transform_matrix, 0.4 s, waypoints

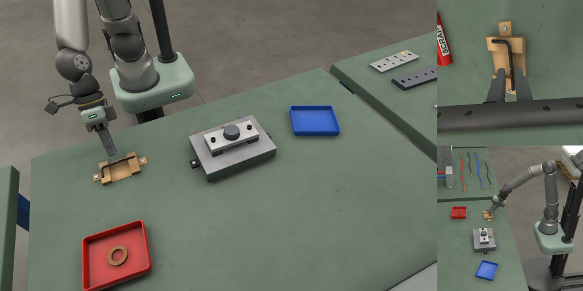R 476 -139 910, 50 0 -87, -87 -1 -50, 13. Camera 990 -27 1443, -59 22 -77, 39 92 -4
matrix: 0.014 -0.865 0.501 0.476 -1.000 -0.014 0.004 -0.139 0.003 -0.501 -0.865 0.910; gripper: 0.013

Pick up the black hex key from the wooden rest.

matrix: 0.006 -0.865 0.501 0.489 -1.000 -0.006 0.000 -0.140 0.003 -0.501 -0.865 0.884; gripper: 0.014
